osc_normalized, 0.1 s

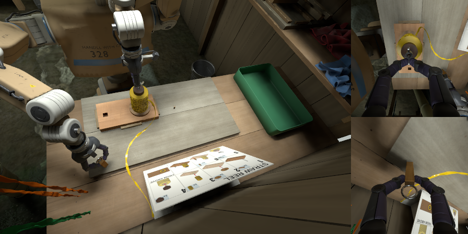R 539 -192 892, 20 13 -97, -53 85 0, 13, tips 0 -15 146, 0 15 146. L 336 24 1047, 1 1 -100, 100 -8 0, 0, tips 0 6 145, 0 -8 146. Base. Camera 743 -82 1558, -36 33 -87, 42 89 16

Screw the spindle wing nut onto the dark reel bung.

[0.002, 0.003, -0.001, 0.000, 0.000, 0.000, 0.99, 0.000, 0.000, 0.000, 0.000, 0.000, 0.000, 0.000, 0.000, 0.000, 0.002, -0.001, -0.004, 1.00, 0.000, 0.000, 0.000, 0.000, 0.000, 0.000, 0.000, 0.000, 0.000]
